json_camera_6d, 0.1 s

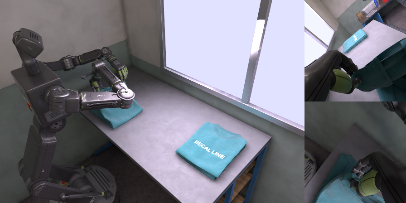R -363 -63 1522, 18 85 50, -65 -28 70, 3, tips 16 40 122, 21 58 124, 4 58 124, -13 56 122, -28 58 109. L -217 -155 1622, 26 88 40, -63 -16 76, 2, tips 16 -40 123, 21 -57 125, 3 -57 126, -12 -52 122, -28 -53 109. Base. Camera 1061, -7 -80 -60
{"right": {"position": [-0.363, -0.063, 1.522], "rotation": [-0.737, 0.450, -0.504, -0.652, -0.279, 0.705], "gripper": 0.003, "thumb": [0.016, 0.040, 0.122], "index": [0.021, 0.058, 0.124], "middle": [0.004, 0.058, 0.124], "ring": [-0.013, 0.056, 0.122], "little": [-0.028, 0.058, 0.109]}, "left": {"position": [-0.217, -0.155, 1.622], "rotation": [-0.730, 0.454, -0.510, -0.630, -0.158, 0.761], "gripper": 0.002, "thumb": [0.016, -0.040, 0.123], "index": [0.021, -0.057, 0.125], "middle": [0.003, -0.057, 0.126], "ring": [-0.012, -0.052, 0.122], "little": [-0.028, -0.053, 0.109]}, "base": [0.000, 0.000, 0.000]}

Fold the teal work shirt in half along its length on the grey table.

{"right": {"position": [-0.373, -0.056, 1.542], "rotation": [-0.737, 0.452, -0.503, -0.650, -0.270, 0.710], "gripper": 0.000, "thumb": [0.017, 0.044, 0.121], "index": [0.021, 0.054, 0.123], "middle": [0.004, 0.059, 0.124], "ring": [-0.013, 0.056, 0.122], "little": [-0.028, 0.058, 0.109]}, "left": {"position": [-0.227, -0.148, 1.642], "rotation": [-0.730, 0.457, -0.508, -0.627, -0.152, 0.764], "gripper": 0.000, "thumb": [0.016, -0.046, 0.121], "index": [0.021, -0.052, 0.123], "middle": [0.004, -0.054, 0.124], "ring": [-0.012, -0.051, 0.122], "little": [-0.028, -0.053, 0.109]}, "base": [0.000, 0.000, 0.000]}
